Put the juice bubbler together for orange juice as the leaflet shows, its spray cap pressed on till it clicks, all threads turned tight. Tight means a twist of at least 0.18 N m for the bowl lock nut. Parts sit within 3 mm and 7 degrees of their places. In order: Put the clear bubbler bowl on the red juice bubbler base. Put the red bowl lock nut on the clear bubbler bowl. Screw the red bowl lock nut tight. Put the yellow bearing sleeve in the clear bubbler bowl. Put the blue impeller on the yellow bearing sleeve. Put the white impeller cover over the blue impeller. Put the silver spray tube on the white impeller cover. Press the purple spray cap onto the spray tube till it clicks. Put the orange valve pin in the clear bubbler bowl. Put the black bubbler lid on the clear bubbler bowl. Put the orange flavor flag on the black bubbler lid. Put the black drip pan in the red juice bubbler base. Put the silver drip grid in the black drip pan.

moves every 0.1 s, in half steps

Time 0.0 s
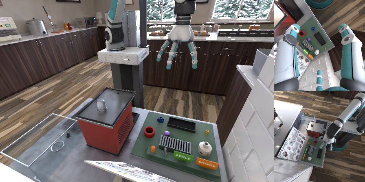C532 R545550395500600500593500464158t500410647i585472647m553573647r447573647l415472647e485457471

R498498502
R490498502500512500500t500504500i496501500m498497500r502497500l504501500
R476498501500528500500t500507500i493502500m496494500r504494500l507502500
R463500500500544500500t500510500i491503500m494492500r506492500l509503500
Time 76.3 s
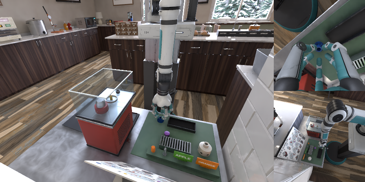C532 R530630391500600500464500407034t500475646i524492647m515521647r485520647l476492646e530466396

R499524506500478500500t500505498i493502497m496494497r505494497l507502497
R499532506500482500500t500503500i497501500m498497500r502498500l502501500
R498530502t500503501i497501501m498498501r502498501l502501501
R498518502t500498501i502500501m501501501r499501501l498499501
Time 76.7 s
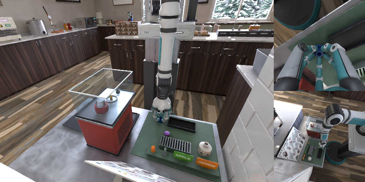C532 R530637392500600501474501403026t500479646i520493646m512517646r488517647l479493646e530472395

Rt500504498i494502497m496494497r504494497l506502497
Rt500501500i499500500m500499500r501499500l501500500
R500498502i499500500m500499500r501499500
Rt500503499i495502498m497496498r503496498l504501498
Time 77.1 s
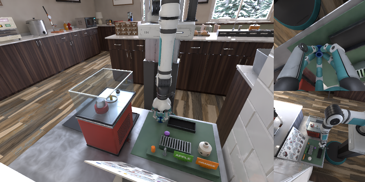C532 R530637392500600501474501403022t500480646i518494646m511515646r489515646l481494646e530472394

Rt500509495i487504493m492490493r508489493l512504493
Rt500511494i485505491m490487491r510487491l516505491
Rl514505493
Rm493490493r508489492
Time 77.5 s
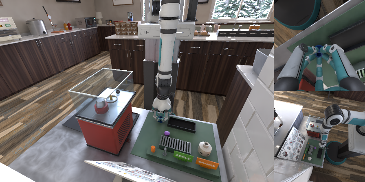C532 R530637392500600501474501403016t500483644i515495644m509512644r491513644l484495644e530473394

hold
hold
R498476502
R496452501
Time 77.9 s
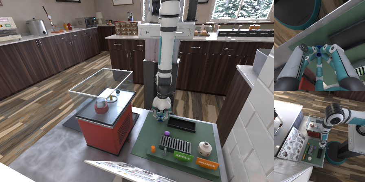C532 R530634392500600500474500403016t500483644i515495644m509512644r491513644l484495645e530471395

R487420499498502500500
R479396499
R470380496500502500500
R465376498502504500500
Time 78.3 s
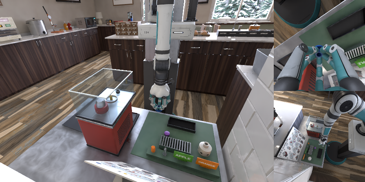C532 R525611391500600500473500404016t500483644i515495644m509512644r491513644l484495645e527451402

R462376496
R464376496500504500500
R464376496
R462376494500504500500t500508496l514504492
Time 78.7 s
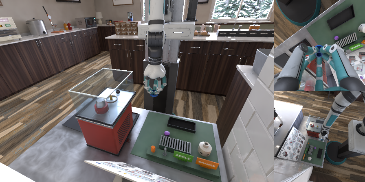C532 R517585390500600499470499405016t500483644i515495644m509512644r491513644l484495645e524428420

R456378494502504500500
R447382491502504500500
R434388490502506500500
R426394488500506500500
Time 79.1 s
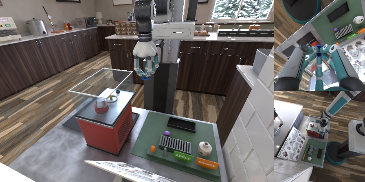C532 R505560388501600500466500406016t500483645i515495644m509512644r491512644l484494644e522414440

R411412485500508502500
R398436484500510502500
R387478482500510500500
R383518481500510500500
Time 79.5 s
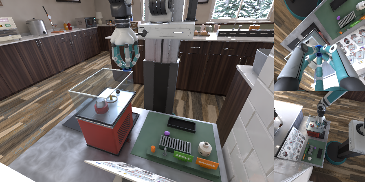C532 R483550384501600500460500408016t500483645i515495644m509512644r491512644l484494644e517412446

R391554481500510502500
R406578484500508502500
R434596490500506502500
R460602495
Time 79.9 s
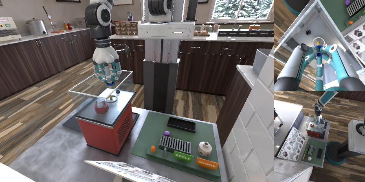C532 R465568381501600501455501411016t500483645i515495644m509512644r491512644l484494644e502423434

R484582500498502502500
R496556501m494490494r507489493l515504491
R502526502
hold
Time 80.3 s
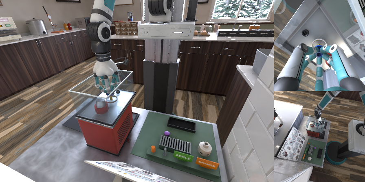C532 R464578381500600500454500411016t500483645i516495644m509512644r491512644l484494644e497431428

hold
hold
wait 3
R503500503
hold
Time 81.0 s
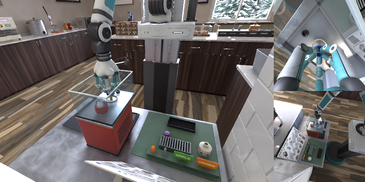C532 R464578381500600500454500411016t500483645i516495644m509512644r491512644l484494644e497431428

R500498502
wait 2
R500500502
R498502500502500500500
R498506500504500499500
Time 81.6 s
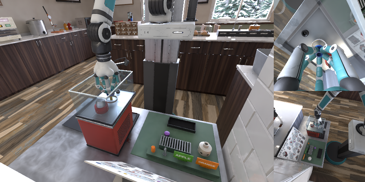C532 R464579381500600501454501411016t500483645i516495644m509512644r491512644l484494644e497432427

R498510500504500499500
R500510500
R500510502
R500510502
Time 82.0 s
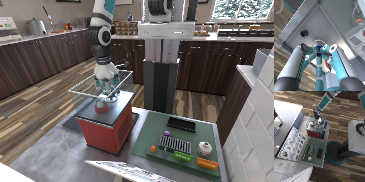C532 R464581381500600503454503411016t500483645i516495644m509512644r491512644l484494644e496434426

R498510502
R500510502
R500510502
R500508502
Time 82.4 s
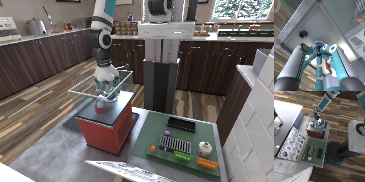C532 R464584381500600503454502411016t500483645i516495644m509512644r491512644l484494644e495435424

R500508502
R500510502
R500510502
R498510502
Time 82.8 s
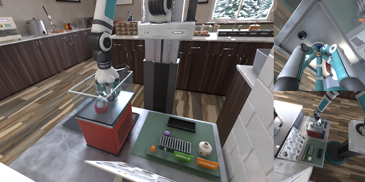C532 R464586381500600503454503411016t500483645i516495644m509512644r491512644l484494644e495437424

R498508502
R500504502
hold
hold
Rm494491494r506489493l514504491
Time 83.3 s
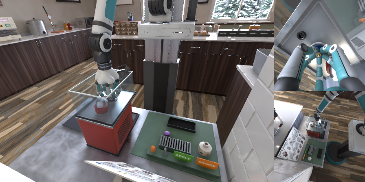C532 R464587381500600502454502411016t500483645i516495644m509512644r491512644l484494644e494438423

Rt500504498i494502497m497495497r503495497l507502496
R500500502t500499500i499500500m500499500r501500500l500500501
Ri501500500m500501500r500501500l499500500
Rm500501500r500501500
R501500504t500499500i501500500m501501500r499501500
Ri501500500m501501500r499501500l499500500
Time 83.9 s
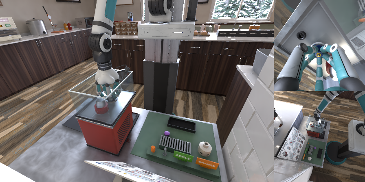C532 R464587381500600503454502411019t500481645i517494645m510513644r490514645l482494645e494438423

Rt500497500i503499500m502502500r498502500l497499500
Rt500498500
Rm502503500r498503500
R498494502t500498501i503499501m503504501r497504501l497499501
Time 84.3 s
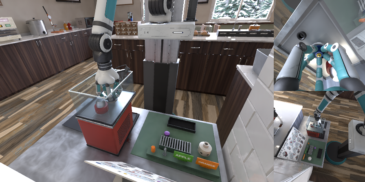C532 R464587381500600503454502411025t500478645i520493645m512515644r488516645l480493645e494438423

R498478502t500497501i504499501m503504501r497504501l497499501
R500458502t500497501i504499501m502504501l497499501
R502428500t500497501i503499501m501503501r498502501l498499501
R505406495m501502501l498500501
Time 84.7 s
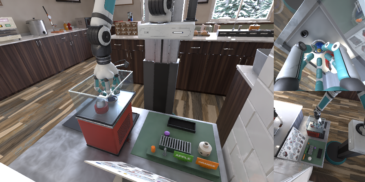C532 R464578381500600502454502411033t500475646i524492646m515520646r486520646l477492646e497432427

R513398475r499501501
R525406449500498500500
R537420426
R547436416500498498500
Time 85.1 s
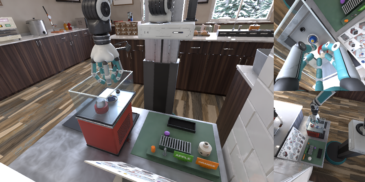C532 R469559370500600502455502411036t500474647i524492646m515521646r485521647l476492646e506424431

R559462409500496498500
R570488410
R578518419500498500500
R582538428498498500500
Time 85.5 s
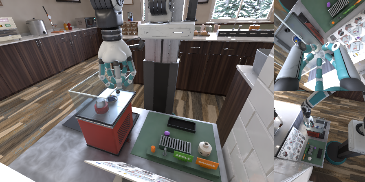C532 R483555351500600503457502410036t500474647i524492646m515521646r485521647l476492646e512428423

R583556440498496498500
R583564449
R583572459498498500500
R583576467498498500500
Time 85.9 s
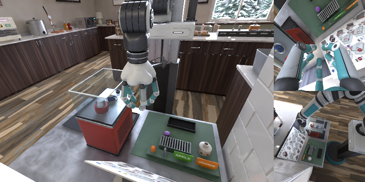C532 R501569338500600502459502409036t500474647i524492646m515521646r485521647l476492646e519439411

R584578473
R587576478498498498500
R591572484498496498500
R592570490
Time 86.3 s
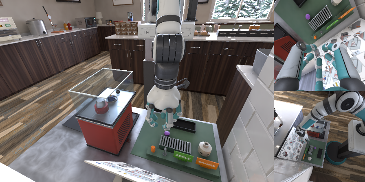C532 R520586333500600502461502408036t500474647i524492646m515521646r485521647l476492646e527450403

R594570497498498500500
R597568503
R598566507498498498500
R597566511
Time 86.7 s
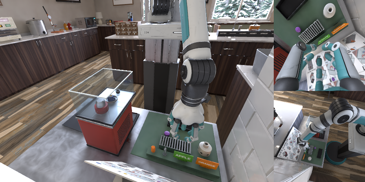C532 R541601332500600501462501408036t500474647i524492646m515521646r485521647l476492646e539461398

R595566520498498498500
R596564524
R590560527498498500500
R582552527
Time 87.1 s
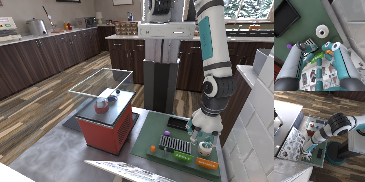C532 R562616336499600501463500407036t500474647i524492646m515521646r485521647l476492646e551471396

R560538521500498498500
R538524514
R518510508
hold
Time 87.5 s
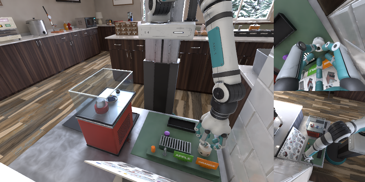C532 R572622338500600500464500407036t500474647i524492646m515521646r485521647l476492646e557476396

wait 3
R498498502
hold
R497498503
hold
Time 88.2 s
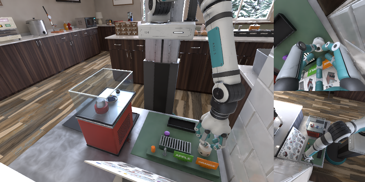C532 R571622339500600500464500407036t500474647i524492646m515521646r485521647l476492646e557476396

hold
hold
R499512504
R500526508t500504499i496501499m497496499r503496498l504501499
R500534508t500501500i500500501m500500501r501499500l501500500
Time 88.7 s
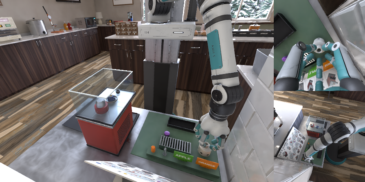C532 R571625339500600501464501407034t500475646i524492646m515520646r485520646l476492646e557479396

R498530502498500500500t500504500i497501500m498497500r503497500l503501500
R498518502t500504501i497501501m498497501r502497501l503501501
Rt500502500i498501500m499498500r501499500l502500500
Rt500505498i492503497m495493497r504494497l507502497
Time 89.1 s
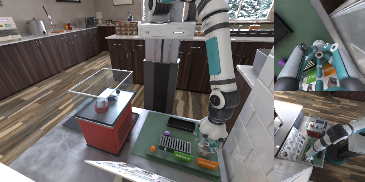C532 R571630339500600500464500407027t500479647i521493647m513517647r488517647l479493647e557483395

Rt500502500i499501500m499499500r501499500l501500500
Rt500504501i497501501m498497501r502497501l503501501
Rt500503501i498501501m498498501
Rt500505500i496501500m497496500r503496500l504501500
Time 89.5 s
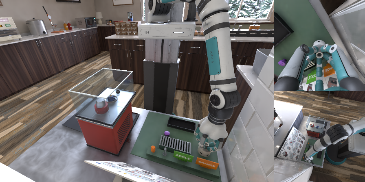C532 R571630339500600500464500407020t500483647i518494647m511515647r489515647l482494647e557483395

Rt500502499m499499499r501499499
Rt500506496i493502496m495493495r505493495l507502496
Rt500511494i486504492m491487491r509488491l513504492
Rt500514492i482506489m489484489r512484489l516506490
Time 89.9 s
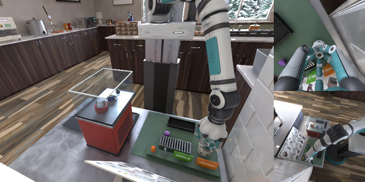C532 R571630339500600500464500407017t500484646i516495646m510513646r490513646l485495646e557483395

hold
Ri483505490r511486490l515505491
hold
hold
R495478503
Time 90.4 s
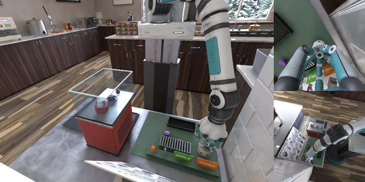C532 R571629340500600500464500407016t500484646i516495646m510513646r490513646l485495646e557483395

R489454507
R468430513
R444416523
R424408527
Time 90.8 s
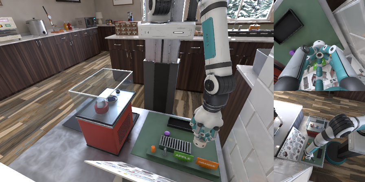C532 R563614343500600500464500407016t500484646i516495646m510513646r490513646l485495646e553468397

R417408531
R413410534
R413410534
R413410534
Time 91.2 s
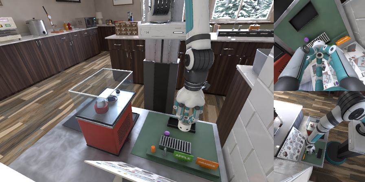C532 R545595350500600499464499407016t500484646i516495646m510513646r490513646l485495646e542448404

R413410534i483504489m488485489r512487490l514505491
R413410534
R413410534
R413410534
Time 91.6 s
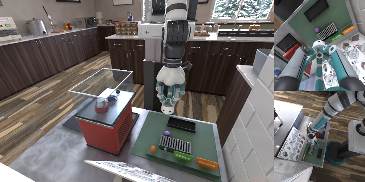C532 R526576357500600499464500407016t500484646i515495646m510513646r490513646l485495645e531432415

R413410534
R413410534
R413410534
R415408531
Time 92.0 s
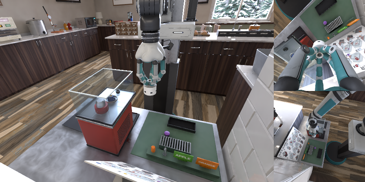C532 R508557364500600499464500407016t500484646i515495646m510513646r490513646l485495645e524420429

R415410531
R407422535
R398442539
R390480541
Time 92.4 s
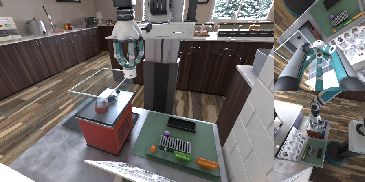C532 R487542372500600499464500407016t500484646i515495646m510513646r490513646l485495645e519413442

R388516542
R398552537i483505490l514504492
R411578534
R438594526
